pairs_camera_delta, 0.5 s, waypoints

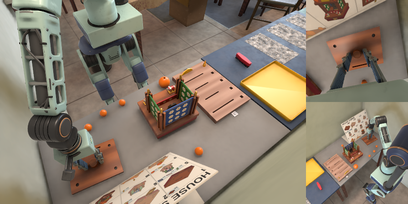R -222 219 613, 4 58 81, -92 34 -20, 46. Base. Camera 629, -4 -58 -81

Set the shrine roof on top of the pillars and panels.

position x=+0 y=+0 z=-1 rotation rx=+0.3 ry=-0.1 rz=-0.5 grip=-46 | base forward=+0 left=+0 turn_left=+0.0
